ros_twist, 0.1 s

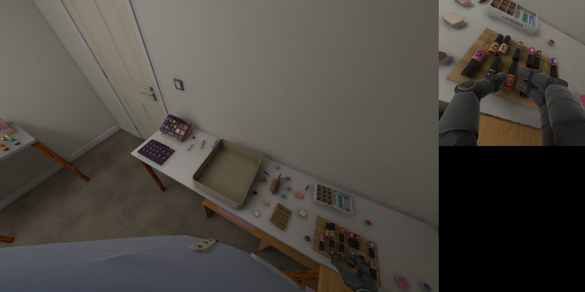R 375 -554 54, 75 -15 -64, 4 -96 27, 20, tips 0 -22 177, 15 21 178, -15 20 178. Base. Camera 125 15 968, 61 22 -76, 33 -95 -1

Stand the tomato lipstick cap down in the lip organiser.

twist: {linear: {x: 0.004, y: 0.000, z: -0.079}, angular: {x: 0.00, y: 0.00, z: 0.00}}
gripper: {position: 0.019}
thumb: {thumb_x: 0.000, thumb_y: 0.000, thumb_z: 0.000}
index: {index_x: 0.000, index_y: 0.000, index_z: 0.000}
middle: {middle_x: 0.000, middle_y: 0.000, middle_z: 0.000}
cmd_vel: {linear: {x: 0.000, y: 0.000}, angular: {z: 0.00}}
